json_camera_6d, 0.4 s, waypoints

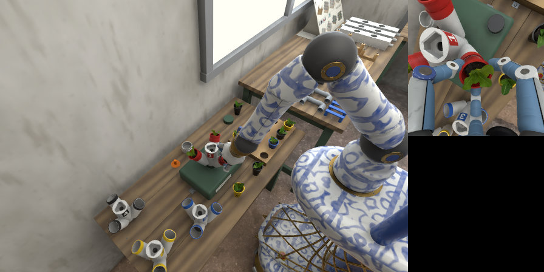R 96 92 946, -14 30 94, 69 72 -13, 40, tips 0 -28 146, 25 14 146, -24 13 146. Base. Camera 980, -3 -64 -77
{"arm": {"position": [0.096, 0.092, 0.946], "rotation": [0.713, -0.632, 0.302, 0.687, 0.715, -0.126], "gripper": 0.040, "thumb": [0.000, -0.028, 0.146], "index": [0.025, 0.014, 0.146], "middle": [-0.024, 0.013, 0.146]}, "base": [0.000, 0.000, 0.000]}

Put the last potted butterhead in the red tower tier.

{"arm": {"position": [0.092, 0.097, 0.958], "rotation": [0.721, -0.625, 0.299, 0.669, 0.740, -0.065], "gripper": 0.025, "thumb": [0.000, -0.019, 0.144], "index": [0.016, 0.008, 0.143], "middle": [-0.016, 0.007, 0.143]}, "base": [0.000, 0.000, 0.000]}
